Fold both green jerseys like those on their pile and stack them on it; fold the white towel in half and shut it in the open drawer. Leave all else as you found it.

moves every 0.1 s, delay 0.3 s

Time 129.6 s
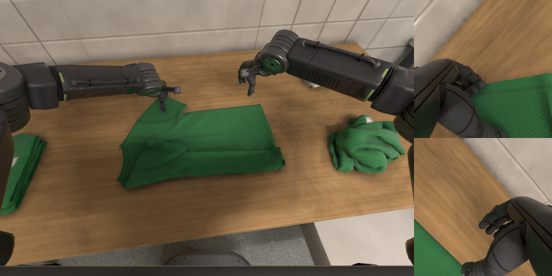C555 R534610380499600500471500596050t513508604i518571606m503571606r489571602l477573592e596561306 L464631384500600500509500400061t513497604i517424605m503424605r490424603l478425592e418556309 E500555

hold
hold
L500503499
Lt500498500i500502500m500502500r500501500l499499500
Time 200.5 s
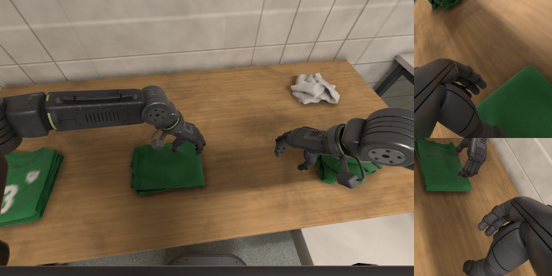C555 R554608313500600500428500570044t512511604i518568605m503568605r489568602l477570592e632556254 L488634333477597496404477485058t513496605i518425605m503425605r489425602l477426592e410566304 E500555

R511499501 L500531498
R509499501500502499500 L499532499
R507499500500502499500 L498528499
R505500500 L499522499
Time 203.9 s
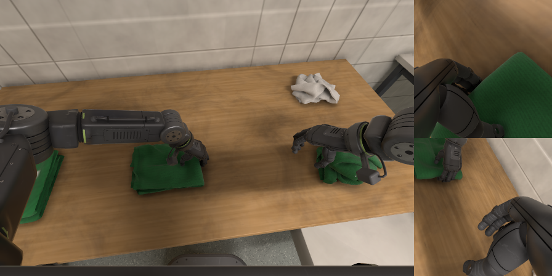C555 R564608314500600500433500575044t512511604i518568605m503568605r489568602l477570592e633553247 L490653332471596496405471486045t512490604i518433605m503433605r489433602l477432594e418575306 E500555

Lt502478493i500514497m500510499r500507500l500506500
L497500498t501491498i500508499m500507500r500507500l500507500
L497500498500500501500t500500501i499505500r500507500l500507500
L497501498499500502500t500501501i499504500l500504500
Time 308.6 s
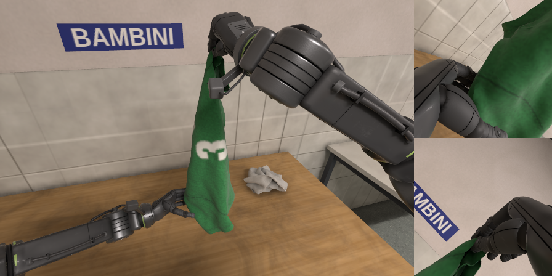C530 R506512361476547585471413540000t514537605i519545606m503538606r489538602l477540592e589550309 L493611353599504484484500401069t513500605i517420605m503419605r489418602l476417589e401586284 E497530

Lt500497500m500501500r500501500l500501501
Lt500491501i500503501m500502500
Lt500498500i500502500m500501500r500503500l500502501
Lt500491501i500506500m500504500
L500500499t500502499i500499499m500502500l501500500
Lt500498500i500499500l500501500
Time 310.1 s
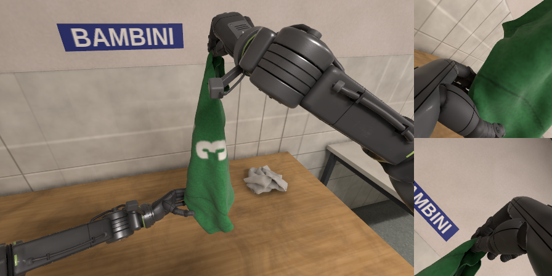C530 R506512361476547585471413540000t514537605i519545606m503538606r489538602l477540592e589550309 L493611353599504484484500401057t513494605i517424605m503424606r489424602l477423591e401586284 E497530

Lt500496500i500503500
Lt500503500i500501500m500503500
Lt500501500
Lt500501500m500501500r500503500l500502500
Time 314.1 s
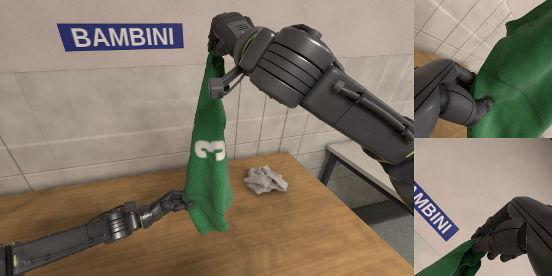C530 R506512361476547585471413540000t514537605i519545606m503538606r489538602l477540592e589550309 L491612354599504484484500401000t513458600i518449605m503452603r489453602l477451592e401586283 E497530

Lt503482490i499517493m500506498r500501500
L500499499
Lr500501500
Ll500501500
Lr500501500
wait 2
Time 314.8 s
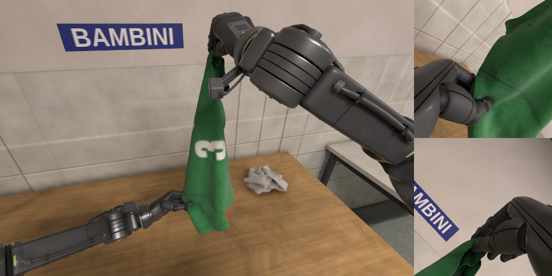C530 R506512361476547585471413540000t514537605i519545606m503538606r489538602l477540592e589550309 L491612354599504484484500401000t513458600i517449605m503452604r489455602l477454592e401586283 E497530

hold
R505499500 L496497501501499501500
R509500501499500500500 L491495503503498503500
R515501502 L484491506505496506500
R519503503498500500500 L479488508507495509500
R523505504497501501500 L474485510509494511500
R526505505497501501500 L472483511510493512500
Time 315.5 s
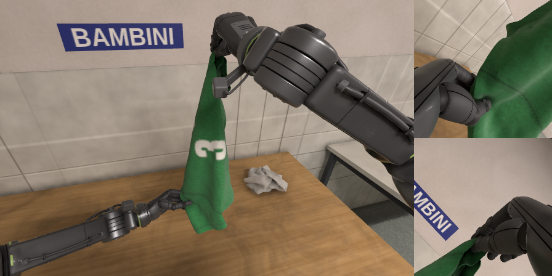C530 R508512362476548585471413541000t514537605i519545606m503538606r489538602l477540592e590551308 L489611355599506486486501401000t513458600i517449605m503452604r489455602l477454592e400586283 E497530

R527506506497501501500 L472481512510493512500
R526508506497501500500 L472480512510493513500
R525509506497501500500 L473480511511493513500
R524509506497501500500e518506488 L474479510511493513500
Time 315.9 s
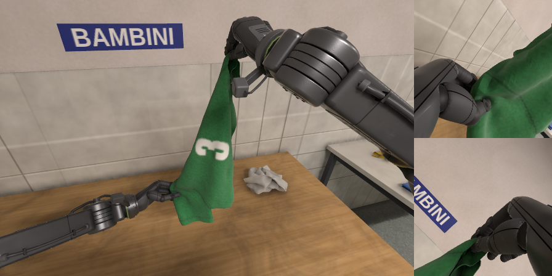C530 R516514364476550583472415543000t514537605i519545606m503538606r489538602l477540592e595553306 L480607359598520495492510401000t513458600i517449605m503452604r489455602l477454592e395580281 E497530

R524510506497501501500e516504488 L475478508511493512500
R523511507497501501500 L475476508510493512500t503482489
R522512509497500501500 L476475507510493512500
R521514510497500501500 L477474507510493513500
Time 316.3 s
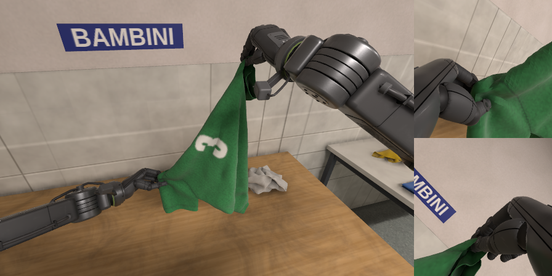C530 R525518367477554581472416547000t514537605i519545606m503538606r489538602l477540592e603555301 L469600364593537508499523403000t513458600i517449605m503452604r489455602l477454592e390572277 E497530

R520516512497501501500 L478473507510493513500
R519516512497501500500 L480472507511493513500
R517517512497501500500 L481471507511493513500i500518493
R515518511497501500500 L483471506511493513500
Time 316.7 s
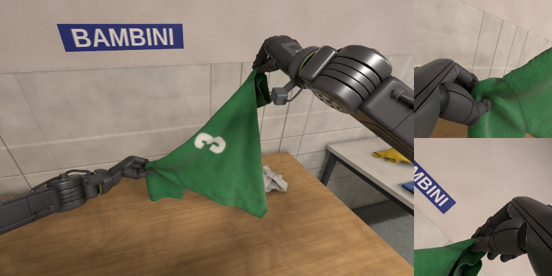C530 R532524371477556579474418550000t514537605i519545606m503538606r489538602l477540592e607558297 L460592367585549521503535406000t513458600i517449605m503452604r489455602l477454592e386564273 E497530

R514519510497501501500 L485470506510493513500
R513519510497501501500 L486469507510493512500m501506497r500501500l500501500
R513520510497501501500 L487468507510493512500t503481489
R512521510497501500500 L488468507511493513500
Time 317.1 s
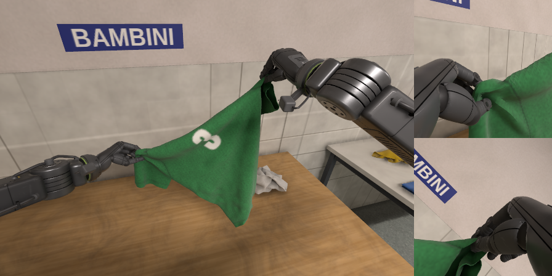C530 R537529375478559578474420553000t514537605i519545606m503539606r489538602l477540592e609560295 L454583370575557533504546411000t514457600i521452605m503453604r489455602l477454592e385559271 E497530

R511522510497501500500 L489467507511493513500
R509522510497500500500 L490467508511493513500m500507498
R506523510497500501500 L491466508510492513500
R504523510497501501500 L493466508510492513500r500501500e507475502
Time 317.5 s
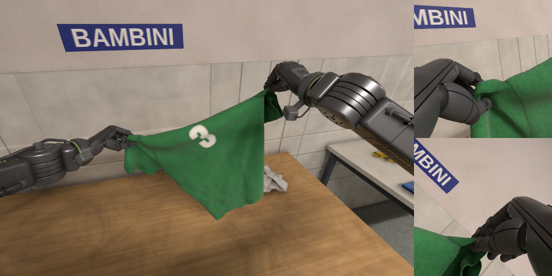C530 R542537379478561576475421557000t514537605i519545606m503539606r489538602l477540592e611563293 L449573373562563546503557418000t514457600i522452605m503453604r489456602l477455592e385551270 E497530

R501523509497501501500 L496466508510492513500i494516493m501506497l500501500e509474503
R499523509497501500500e497506502 L498466508510493513500t502481489m501506497e510476504
R498523509497501500500 L499466508510493513500i496517493e510478504
R497523509497501501500 L500466508511493513500e511480506
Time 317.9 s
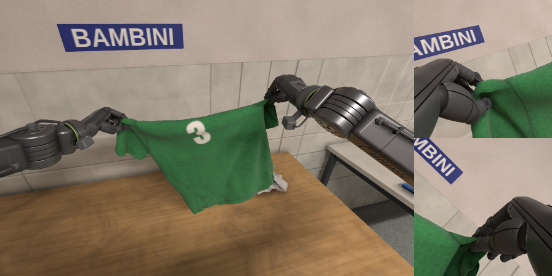C530 R544545383478564573476423560000t514537605i519545606m503539606r489538602l477540592e612566293 L446561377547566559501566425000t514457600i522452605m503455604r489457602l477455592e386543269 E497530

R496523509497500501500 L501467508511492513500i502519492
R496524509497500501500 L502467508511492512500r500501500l500501500
R496523508497501500500 L504468507510493512500t505481488
R496520508497501500500 L504471507509494511500
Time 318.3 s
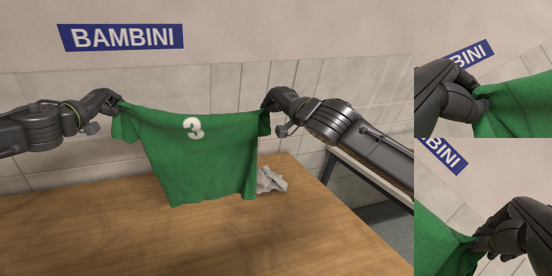C530 R542555387478567571477426563000t514537605i519545606m503539606r489538602l477540592e610570294 L445548381530563571495576435000t511456600i515450605m502454604r489457602l477456592e390533271 E497530

R497516506 L504477505507495509500
R497512504 L503482503506496507500
L502489501
R499502500
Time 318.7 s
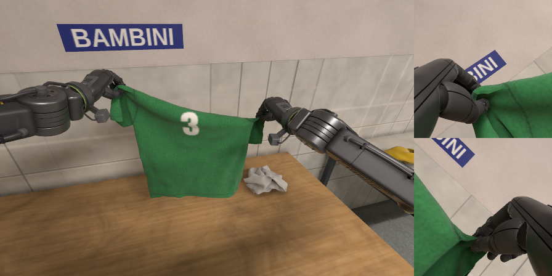C530 R541562390478569569478428566000t514537605i519545606m503539606r489538602l477540592e608573295 L445538384516559580489581443000t511456600i515450605m502454604r489458602l477456592e394528273 E497530

hold
hold
hold
hold
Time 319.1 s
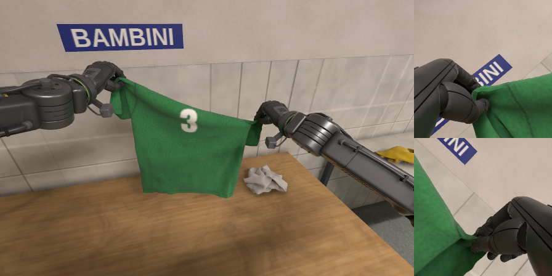C530 R541564391478569569478428566000t514537605i519545606m503539606r489538602l477540592e607574295 L446536385512557582487582445000t511456600i515450605m502454604r489458602l477456592e395526273 E497530

B501503504
B505513517
B511527535
B515538549
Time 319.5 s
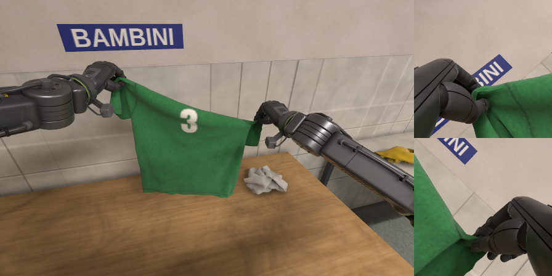C530 R540564391478569569478428566000t514537605i519545606m503539606r489538602l477540592e606574296 L446536385512557582487582445000t511456600i515450605m502454604r489458602l477456592e394527274 E497530

R488500501499500499500 B516542554
R493499499 B515539550
B511530538
B506515520
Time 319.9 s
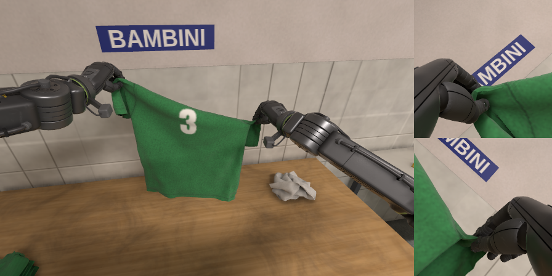C530 R539565391478570568478428566000t514537605i519545606m503539606r489538602l477540592e606574296 L445536385512557581487582444000t511456600i515450605m502454604r489458602l477456592e394527273 E497530

R513498494
hold
hold
hold
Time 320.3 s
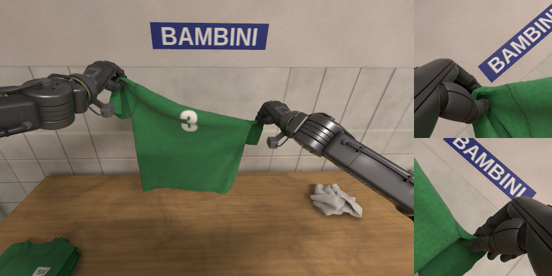C530 R542564390479570568478429566000t514537605i519545606m503539606r489538602l477540592e611573295 L448536384513556582487582445000t511456600i515450605m502454604r489458602l477456592e398526273 E497530

L490502501
hold
hold
hold
